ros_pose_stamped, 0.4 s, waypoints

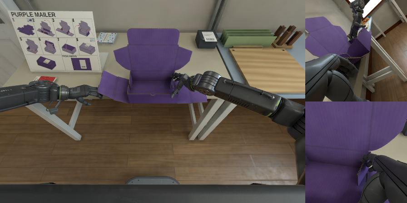R 543 -88 883, 1 64 -77, 99 -12 -9, 81, tips 14 -27 93, 22 108 91, 1 109 92, -11 103 94, -24 99 77. L 486 278 849, 14 -35 -92, -34 86 -38, 56, tips 12 -5 105, 17 -74 106, 3 -74 105, -10 -75 102, -23 -76 91. Base. Head 0 55. Camera 124 1 1372, 57 0 -82, 0 -100 0
right_pose: {position: {x: 0.5433, y: -0.0878, z: 0.8828}, orientation: {x: -0.714, y: -0.610, z: -0.226, w: 0.258}}
right_gripper: {position: 0.0806}
right_thumb: {thumb_x: 0.0143, thumb_y: -0.0267, thumb_z: 0.0927}
right_index: {index_x: 0.0224, index_y: 0.1076, index_z: 0.0912}
right_middle: {middle_x: 0.0011, middle_y: 0.1092, middle_z: 0.0916}
right_ring: {ring_x: -0.0107, ring_y: 0.1031, ring_z: 0.0940}
right_little: {little_x: -0.0237, little_y: 0.0986, little_z: 0.0773}
left_pose: {position: {x: 0.4861, y: 0.2781, z: 0.8493}, orientation: {x: -0.182, y: 0.964, z: -0.191, w: 0.038}}
left_gripper: {position: 0.0564}
left_thumb: {thumb_x: 0.0124, thumb_y: -0.0049, thumb_z: 0.1049}
left_index: {index_x: 0.0173, index_y: -0.0740, index_z: 0.1056}
left_middle: {middle_x: 0.0033, middle_y: -0.0738, middle_z: 0.1054}
left_ring: {ring_x: -0.0103, ring_y: -0.0752, ring_z: 0.1023}
left_little: {little_x: -0.0228, little_y: -0.0761, little_z: 0.0913}
base: {forward: 0.0000, left: 0.0000, turn_left: 0.000}
head: {pan: 0.003, tilt: 0.968}

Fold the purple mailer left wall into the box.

right_pose: {position: {x: 0.5430, y: -0.0876, z: 0.8786}, orientation: {x: -0.714, y: -0.610, z: -0.223, w: 0.262}}
right_thumb: {thumb_x: 0.0131, thumb_y: -0.0239, thumb_z: 0.0943}
right_index: {index_x: 0.0182, index_y: 0.1042, index_z: 0.0933}
right_middle: {middle_x: 0.0034, middle_y: 0.1058, middle_z: 0.0931}
right_ring: {ring_x: -0.0108, ring_y: 0.1031, ring_z: 0.0940}
right_little: {little_x: -0.0236, little_y: 0.0996, little_z: 0.0762}
left_pose: {position: {x: 0.5050, y: 0.1971, z: 0.9353}, orientation: {x: -0.113, y: 0.981, z: -0.156, w: 0.019}}
left_gripper: {position: 0.0565}
left_thumb: {thumb_x: 0.0124, thumb_y: -0.0053, thumb_z: 0.1049}
left_index: {index_x: 0.0173, index_y: -0.0747, index_z: 0.1056}
left_middle: {middle_x: 0.0032, middle_y: -0.0751, middle_z: 0.1053}
left_ring: {ring_x: -0.0103, ring_y: -0.0760, ring_z: 0.1024}
left_little: {little_x: -0.0230, little_y: -0.0754, little_z: 0.0916}
base: {forward: 0.0008, left: 0.0001, turn_left: 0.000}
